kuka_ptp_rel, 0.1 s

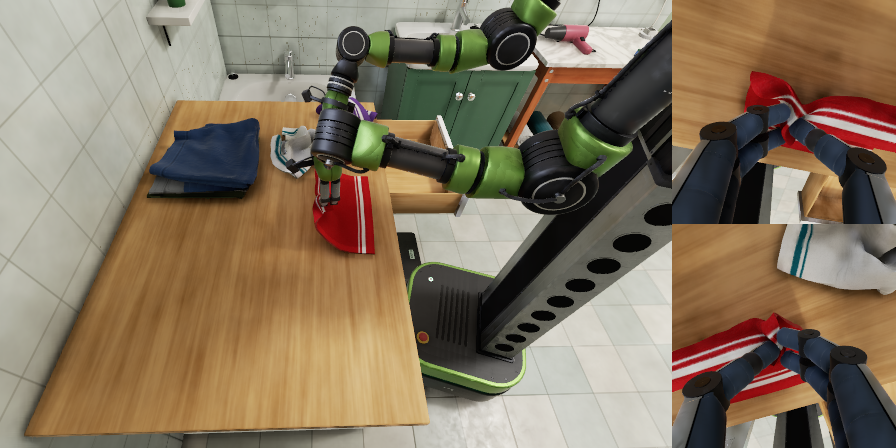R joints -17 18 73 40 -74 97, 590 8 985, 15 5 -99, 3 -100 -4, 0, tips 0 -13 145, 12 2 146, -12 3 147. L joints 5 5 92 37 -81 112, 533 193 986, 0 -1 -100, 47 -88 1, 0, tips 0 12 144, 12 -3 146, -12 -3 146. Torso joints 833. Base. Camera 380 705 1564, 15 -60 -78, -96 -28 3

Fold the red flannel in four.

R: PTP_REL {A1 -0.02, A2 0.51, A3 -1.29, A4 0.31, A5 1.20, A6 -1.10}
L: PTP_REL {A1 0.15, A2 0.79, A3 -1.29, A4 0.09, A5 0.31, A6 -0.43}
